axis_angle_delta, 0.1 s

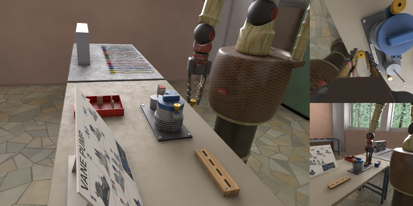R 419 22 124, 1 0 -100, 82 -57 1, 24. Base. Camera 1084 655 515, -53 -73 -43, -83 56 7

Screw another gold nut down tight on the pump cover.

position: 0.8 -0.6 4.3; rotation: -0.02 0.01 1.00 25.5; gripper: 0.0
base: 0.0 0.0 0.0
